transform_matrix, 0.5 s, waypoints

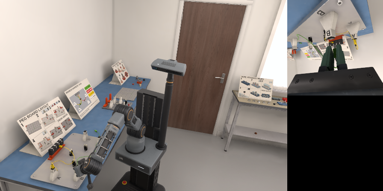R 524 -107 135, -19 -74 -64, 97 -24 -1, 10. Base. Camera 1106 553 987, -82 -40 -41, -47 88 7
matrix: 0.150 0.971 -0.188 0.524 0.625 -0.240 -0.743 -0.107 -0.766 -0.007 -0.643 0.135; gripper: 0.010
base: 0.000 0.000 0.000

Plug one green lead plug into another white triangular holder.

matrix: 0.150 0.971 -0.187 0.504 0.625 -0.240 -0.743 -0.139 -0.766 -0.006 -0.643 0.123; gripper: 0.000
